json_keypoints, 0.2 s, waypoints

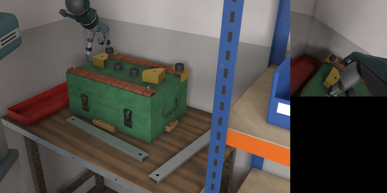R 571 -175 234, 13 13 -98, 83 -56 4, 64, tips 15 -7 125, 15 101 125, 6 43 74. Base. Camera -583 -465 634, 88 9 -46, 9 -100 -1
{"arm": {"points": [554.8, -190.6, 352.4, 535.9, -151.9, 232.8, 605.4, -199.1, 236.0], "thumb": [15.4, -7.0, 124.6], "index": [15.1, 100.5, 125.3], "middle": [6.3, 43.4, 73.9]}, "base": [0.0, 0.0, 0.000]}

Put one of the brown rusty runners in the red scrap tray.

{"arm": {"points": [555.3, -190.6, 360.3, 536.2, -151.9, 240.7, 605.5, -199.0, 243.8], "thumb": [15.4, -7.1, 124.8], "index": [15.2, 100.9, 125.2], "middle": [6.3, 43.4, 74.0]}, "base": [-0.1, 0.0, 0.000]}
